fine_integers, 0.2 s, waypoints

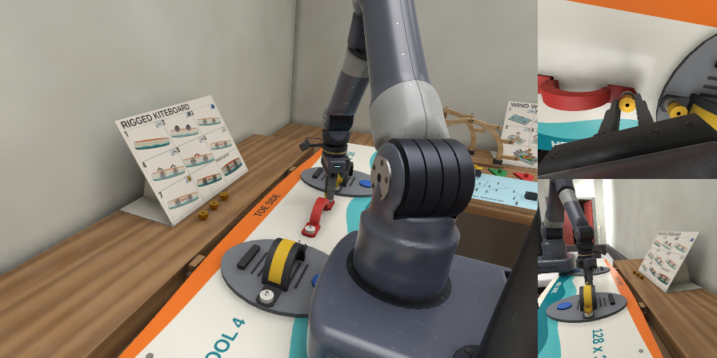R 269 -374 47, 0 0 -100, 43 -90 0, 27. Base. Camera 83 482 477, 37 -83 -42, -91 -42 3
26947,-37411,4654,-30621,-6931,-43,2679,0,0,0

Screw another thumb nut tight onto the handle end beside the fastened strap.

26924,-37389,4602,-31417,1095,77,1529,-1,4,0
